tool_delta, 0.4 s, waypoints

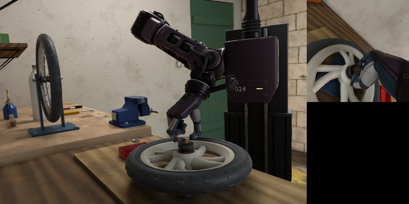R 66 172 571, 1 100 0, -88 1 -48, 14, tips 14 21 90, 14 58 92, 6 37 62, -9 34 55, -19 34 49. Base. Camera 278, -1 12 99, 100 6 0

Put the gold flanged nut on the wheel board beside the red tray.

R499499498499499580501t500500500i500499500m500500499r500500500l501500501 B500500500
